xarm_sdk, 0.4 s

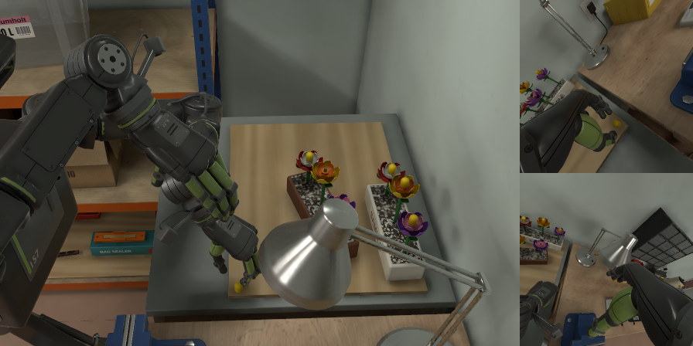R 401 -51 396, 0 1 -100, 97 -25 0, 96, tips 15 -12 123, 21 106 124, 4 106 125, -13 107 122, -28 104 102. L 434 49 67, -2 0 -100, -97 26 2, 31, tips 15 -24 124, 24 -70 125, 6 -70 125, -10 -41 66, -22 -39 59. Base. Camera 567 -610 998, -9 71 -70, 99 12 0
right.set_servo_cartesian([401.2, -50.5, 395.9, 179.8, -0.4, 75.4])
right.set_gripper_position(850)
right.move_thumb(15.0, -12.0, 123.1)
right.move_index(21.1, 105.6, 124.2)
right.move_middle(3.9, 106.3, 125.3)
right.move_ring(-12.5, 106.7, 121.6)
right.move_little(-28.2, 104.4, 102.2)
left.set_servo_cartesian([433.9, 49.5, 67.0, 178.6, -0.3, -104.8])
left.set_gripper_position(276)
left.move_thumb(14.8, -23.6, 124.2)
left.move_index(23.9, -69.8, 125.3)
left.move_middle(6.4, -69.7, 125.0)
left.move_ring(-10.0, -40.7, 66.0)
left.move_little(-21.5, -38.7, 59.3)
base.move(0.0, 0.0, 0.0)

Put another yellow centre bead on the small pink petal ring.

right.set_servo_cartesian([401.2, -50.8, 395.7, 179.8, -0.3, 75.4])
left.set_servo_cartesian([433.8, 50.9, 65.7, 178.6, -0.3, -104.9])
left.set_gripper_position(279)
left.move_thumb(14.9, -23.9, 124.3)
left.move_index(23.9, -69.7, 125.3)
left.move_middle(6.4, -69.5, 125.0)
left.move_little(-21.3, -38.8, 59.4)
base.move(0.0, 0.1, 0.0)
